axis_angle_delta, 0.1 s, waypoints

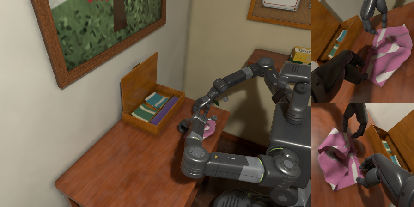R 489 -202 31, 1 0 -100, 71 70 0, 27, tips 15 26 124, 21 68 126, 4 68 126, -12 69 121, -27 70 109. L 499 -15 32, -1 0 -100, -71 71 0, 27, tips 15 -26 124, 21 -68 125, 4 -68 125, -13 -68 122, -28 -70 109. Camera 237 894 982, 37 -69 -62, -88 -47 0

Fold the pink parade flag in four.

right position: -0.1 -0.1 -1.6; rotation: 0.18 0.19 -0.96 0.7; gripper: 2.7; thumb: 0.0 0.0 0.0; index: 0.0 0.0 0.0; middle: 0.0 -0.1 -0.1; ring: 0.0 0.0 0.0; little: 0.0 0.0 0.0
left position: -0.1 -0.1 -1.7; rotation: -0.12 -0.16 0.98 0.9; gripper: 2.7; thumb: 0.0 0.0 0.0; index: 0.0 0.0 0.0; middle: 0.0 0.0 0.0; little: 0.0 0.0 0.0
